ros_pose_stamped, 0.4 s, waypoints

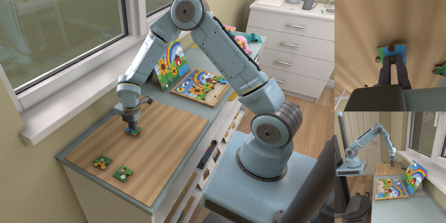R 550 68 845, 0 0 -100, 100 1 0, 11. Base. Camera 72 604 1504, 40 -67 -63, -86 -51 0
pose: {position: {x: 0.5502, y: 0.0679, z: 0.8450}, orientation: {x: 0.704, y: 0.710, z: -0.001, w: 0.002}}
gripper: {position: 0.0105}
base: {forward: 0.0000, left: 0.0000, turn_left: 0.000}

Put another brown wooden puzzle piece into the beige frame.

pose: {position: {x: 0.5445, y: 0.0494, z: 0.8678}, orientation: {x: 0.739, y: 0.674, z: -0.001, w: 0.002}}
gripper: {position: 0.0067}
base: {forward: 0.0000, left: -0.0001, turn_left: 0.000}
